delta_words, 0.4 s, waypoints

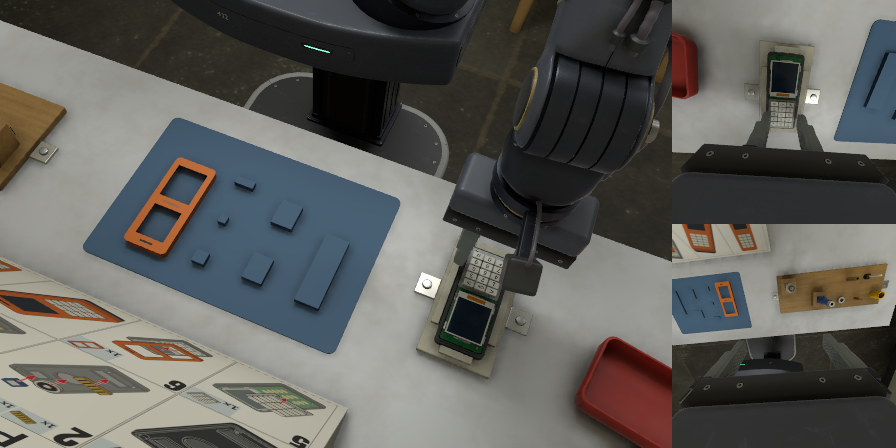R -311 311 474, 0 100 0, -92 0 40, 110. L 161 548 279, -4 100 2, -92 -5 39, 37. Camera 1386, 3 87 50, 100 -3 0

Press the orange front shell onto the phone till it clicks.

R right 0 tipaway 0 L left 82 up 18 away 19 tipright 1 open 21
